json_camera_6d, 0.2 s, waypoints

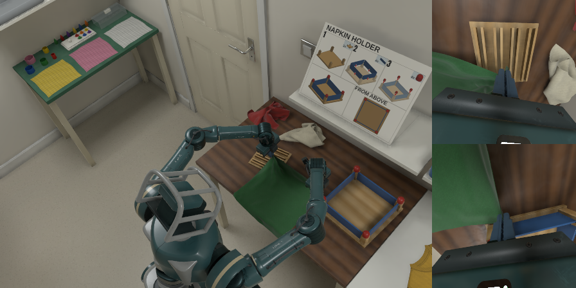R 451 192 1733, 25 51 82, 70 -68 21, 2. L 260 48 1886, 24 50 83, 70 -68 21, 2. Base. Camera 2369, -14 -61 -78
{"right": {"position": [0.451, 0.192, 1.733], "rotation": [-0.670, -0.520, 0.530, 0.699, -0.683, 0.212], "gripper": 0.002}, "left": {"position": [0.260, 0.048, 1.886], "rotation": [-0.672, -0.531, 0.516, 0.700, -0.683, 0.209], "gripper": 0.002}, "base": [0.000, 0.000, 0.000]}

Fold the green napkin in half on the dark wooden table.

{"right": {"position": [0.464, 0.185, 1.742], "rotation": [-0.670, -0.521, 0.529, 0.676, -0.722, 0.145], "gripper": 0.002}, "left": {"position": [0.274, 0.041, 1.895], "rotation": [-0.673, -0.532, 0.514, 0.678, -0.721, 0.142], "gripper": 0.000}, "base": [0.000, 0.000, 0.000]}
